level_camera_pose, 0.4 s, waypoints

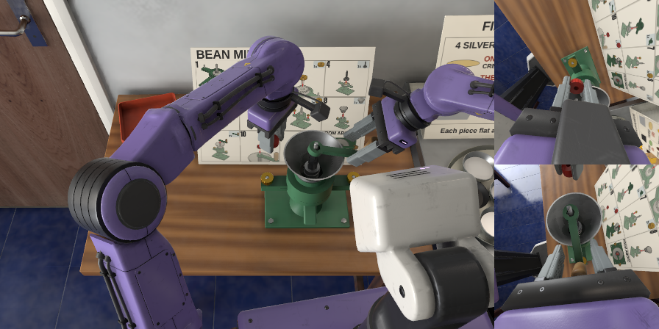R 191 735 506, -62 79 0, 1 1 100, 50. L 28 722 519, -1 100 0, 59 0 81, 27. Base. Camera 979, -2 84 54, 100 3 0
R548684377438579500501501600050 L507681380499600500559500581027 B500500500

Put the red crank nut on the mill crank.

R555684376411546501501500600050 L527672377500600500535500594000
